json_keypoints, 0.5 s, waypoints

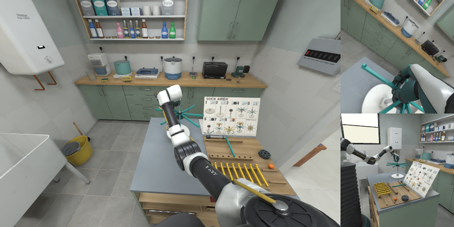R 654 -332 231, 4 0 -100, 87 -49 4, 4, tips 15 37 125, 24 56 126, 7 56 125, -10 42 57, -22 42 52. Base. Camera 71 -41 692, 72 -34 -60, -43 -90 0
{"arm": {"points": [648.7, -331.5, 350.5, 643.6, -325.9, 230.2, 664.5, -337.6, 231.1], "thumb": [15.0, 37.0, 124.6], "index": [24.1, 55.8, 125.8], "middle": [6.7, 56.1, 125.4], "ring": [-10.3, 41.8, 57.0], "little": [-21.7, 41.7, 51.8]}, "base": [0.0, 0.0, 0.000]}

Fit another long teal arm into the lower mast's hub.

{"arm": {"points": [648.9, -331.6, 338.1, 645.6, -326.9, 217.8, 663.0, -336.7, 218.6], "thumb": [15.8, 46.3, 121.7], "index": [23.2, 51.8, 124.5], "middle": [6.3, 51.7, 123.6], "ring": [-10.5, 42.0, 56.9], "little": [-21.4, 41.7, 51.7]}, "base": [0.0, 0.1, 0.000]}
